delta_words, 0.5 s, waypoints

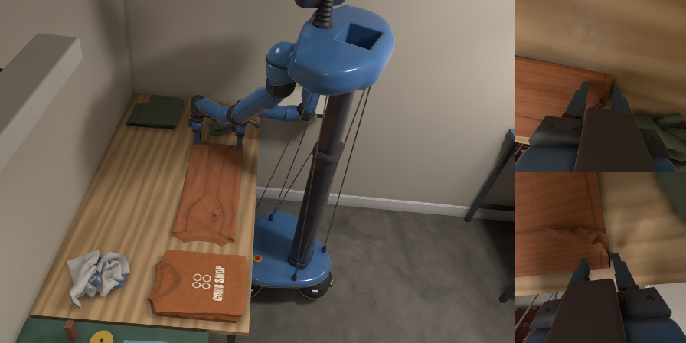R 47 1442 1851, 0 100 -7, 4 7 100, 46. L -177 1442 1856, 0 100 -7, 3 7 100, 45. Base. Camera 1479, 7 66 75, 100 -10 0

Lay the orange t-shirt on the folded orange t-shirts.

R down 22 near 1 tipaway 0 L down 23 near 1 tipaway 0 close 1 B500500500
